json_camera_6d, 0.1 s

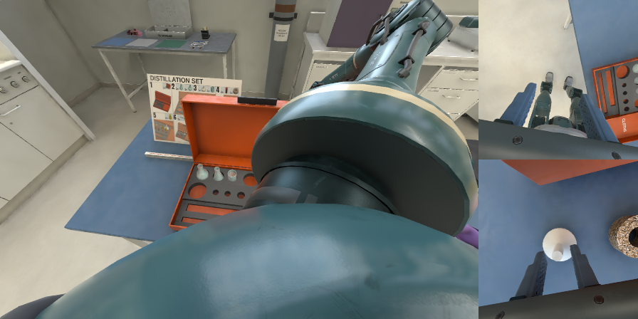R 296 -87 724, -1 79 62, -99 -8 9, 34. L -330 67 124, -8 61 79, 58 -62 53, 60. Base. Head -55 50. Camera 571, 0 -64 -77
{"right": {"position": [0.296, -0.087, 0.724], "rotation": [-0.115, 0.610, -0.784, -0.993, -0.077, 0.087], "gripper": 0.034}, "left": {"position": [-0.330, 0.067, 0.124], "rotation": [-0.813, -0.498, 0.302, 0.577, -0.620, 0.532], "gripper": 0.060}, "base": [0.000, 0.000, 0.000], "head": [-0.959, 0.872]}

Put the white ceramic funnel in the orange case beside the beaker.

{"right": {"position": [0.295, -0.086, 0.723], "rotation": [-0.115, 0.611, -0.783, -0.993, -0.077, 0.086], "gripper": 0.030}, "left": {"position": [-0.331, 0.067, 0.124], "rotation": [-0.813, -0.498, 0.302, 0.577, -0.620, 0.532], "gripper": 0.060}, "base": [0.000, 0.000, 0.000], "head": [-0.958, 0.872]}
